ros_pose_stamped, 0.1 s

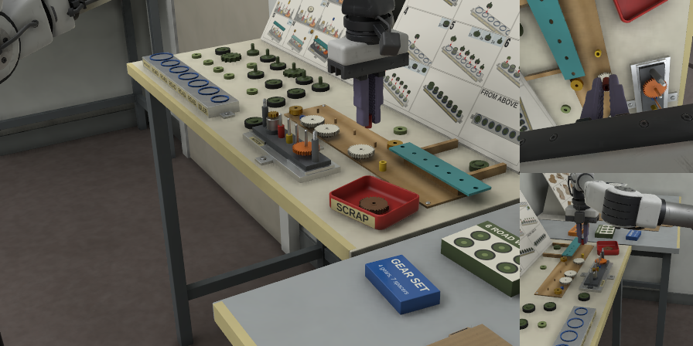R 792 -29 87, 1 -1 -100, -96 -28 0, 10. Camera 478 -1053 508, 13 89 -43, 98 -17 -6
pose: {position: {x: 0.7916, y: -0.0295, z: 0.0870}, orientation: {x: 0.801, y: -0.599, z: 0.004, w: 0.001}}
gripper: {position: 0.0099}

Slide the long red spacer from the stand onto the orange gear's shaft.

pose: {position: {x: 0.7530, y: -0.0170, z: 0.1073}, orientation: {x: 0.801, y: -0.599, z: 0.002, w: 0.002}}
gripper: {position: 0.0068}
